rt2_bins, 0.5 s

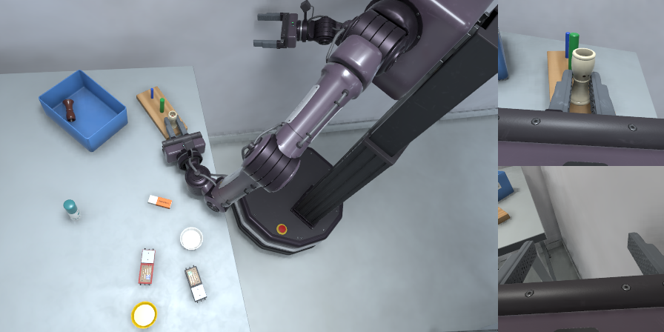R 419 9 118, 79 53 -30, 55 -84 -4, 110. L 389 419 42, 90 -42 -12, -43 -90 0, 19. Camera -1 858 1001, 13 -46 -88, -74 -64 22

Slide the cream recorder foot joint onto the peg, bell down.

0 128 128 128 128 128 128 0 128 128 128 128 128 128 152
